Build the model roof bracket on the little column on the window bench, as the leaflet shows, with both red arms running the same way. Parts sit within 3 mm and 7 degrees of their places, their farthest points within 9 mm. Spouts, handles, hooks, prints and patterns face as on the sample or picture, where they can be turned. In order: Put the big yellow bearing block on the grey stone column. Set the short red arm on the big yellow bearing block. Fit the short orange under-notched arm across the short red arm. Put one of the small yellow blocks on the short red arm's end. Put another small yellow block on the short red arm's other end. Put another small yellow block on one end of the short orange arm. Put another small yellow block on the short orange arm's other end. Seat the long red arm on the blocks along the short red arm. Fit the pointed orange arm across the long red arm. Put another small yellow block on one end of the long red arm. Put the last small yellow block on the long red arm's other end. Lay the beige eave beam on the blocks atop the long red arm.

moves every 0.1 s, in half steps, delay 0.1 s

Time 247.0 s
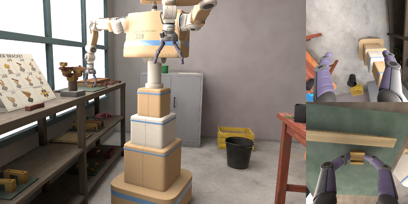C510 R369559789500600499599500487028t500478645i500523646e387436775 L519504575500600500410500544126t500575646i500426647e568425591

R502464497500498500500
R504440483500492500500
R504420457500480500500
R504414431500468500500
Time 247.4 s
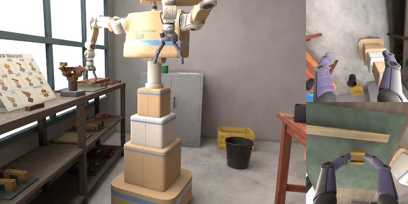C510 R369551787500600500600500491027t500479645i500522646e388430776 L519504575500600500410500544126t500575646i500426647e568425591

R504420410500456500500
R503430400498452499500e509440475
R503432392498448499500e509446472
R504432391498448499500e505452470
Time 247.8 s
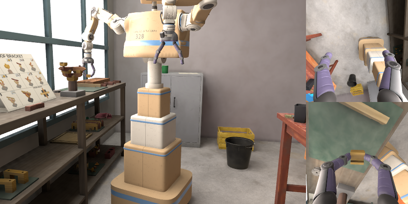C510 R369535768500600500598500522027t500479645i500522646e391414771 L519504575500600500410500544126t500575646i500426647e568425591

R506434392501448498500e502458468
R503434392500448500500e501462465
R504434391498448499500
R504432391498450499500
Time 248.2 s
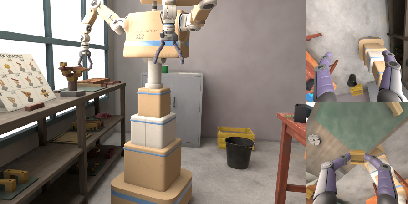C510 R370521745500600501582499557027t500479645i500522646e392404764 L519504575500600500410500544126t500575646i500426647e568425591

R505434393498450499500
R503434392498448499500
R503434392498448499500e486482455
R506444396498448499500e478496460
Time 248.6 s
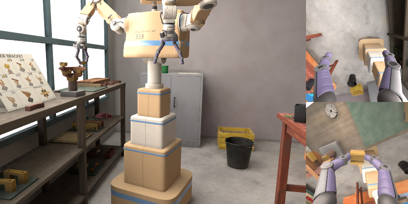C510 R370508723500600502557498582027t500479645i500522646e391398755 L519504575500600500410500544126t500575646i500426647e568425591

R505462405497448501500e471504453
R503494433497458501500e471510457
R502524468498474499500
R503532492498488499500
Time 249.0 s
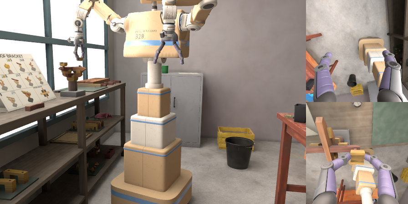C510 R371503706500600502526498596027t500479645i500522646e387397746 L519504575500600500410500544126t500575646i500426647e568425591

hold
R503502502499498502500
hold
hold
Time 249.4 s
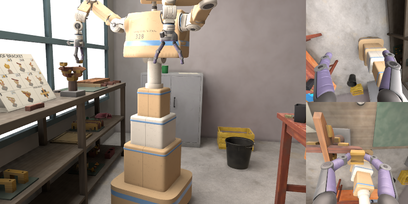C510 R371507705500600501523499597027t500479645i500522646e384400745 L519504575500600500410500544126t500575646i500426647e568425591

R502504501
R500510500498500499500
R502510501
R502506501
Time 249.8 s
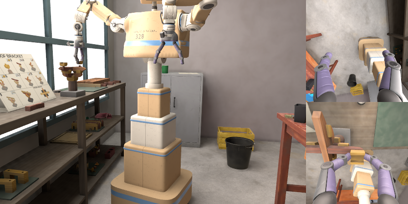C510 R370509705501600501523499597027t500479645i500522646e383401744 L519504575500600500410500544126t500575646i500426647e568425591

R503504502
R503502502
R503502502
R502502501
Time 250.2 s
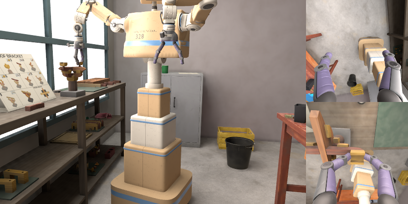C510 R370510705501600501523499597027t500479645i500522646e382402744 L519504575500600500410500544126t500575646i500426647e568425591

hold
R502498501
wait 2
Rt500516494i500475490
Rt500499500i500499500
Rt500498500i500502500
Rt500496500i500503500
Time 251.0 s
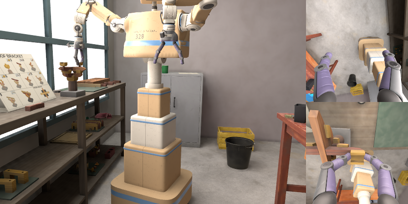C510 R370511705501600501523499597029t500478645i500523646e381403744 L519504575500600500410500544126t500575646i500426647e568425591

Rt500496500i500503500
hold
R503498502
Rt500498500i500501500
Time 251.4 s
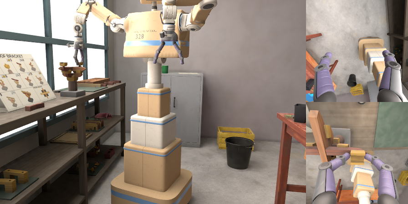C510 R370511705501600501523499597037t500473645i500527646e381403744 L519504575500600500410500544126t500575646i500426647e568425591

R503490502i500501500
R503476502i500501500
R503466502t500499500i500501500
R504462501t500499501
R502468501
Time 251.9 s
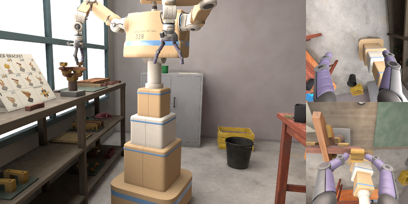C510 R370507705501600501523499597040t500472645i500528646e383401745 L519504575500600500410500544126t500575646i500426647e568425591

R502482501
hold
hold
hold
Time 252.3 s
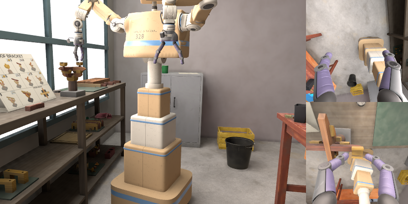C510 R370504705501600501523499597041t500471646i500528646e386398746 L519504575500600500410500544126t500575646i500426647e568425591

hold
R503474507t500505500i500496500
R501454517e524486522
R496462550500498500500t500506500i500496501e528498552
R491492587i500496500
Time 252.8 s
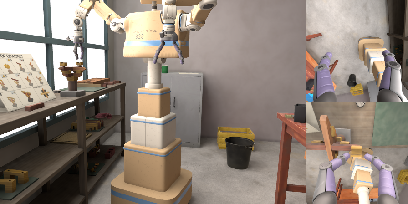C510 R370499706501600501523499597035t500474646i500526646e388396748 L519504575500600500410500544126t500575646i500426647e568425591

R487526611500498500500t500508498i500489497
R485548614t500501500i500498500
R485558612502498501500
R485560614502498501500
